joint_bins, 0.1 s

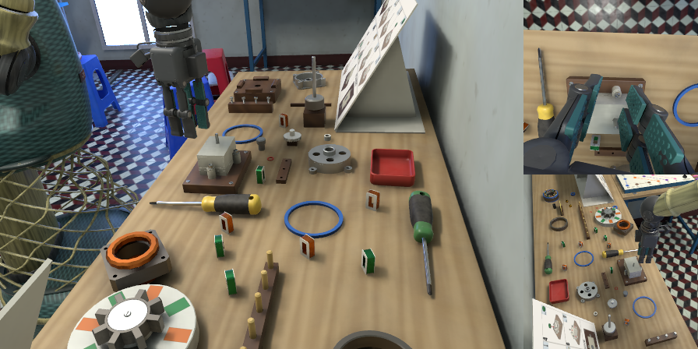R joints 150 -2 -50 115 32 -51 -32, 522 -583 108, 0 0 -100, 58 81 0, 32. Torso joints 412. Camera 562 -1341 423, 10 86 -51, 98 -16 -8

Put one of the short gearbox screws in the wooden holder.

130 130 132 130 124 132 118 73 128
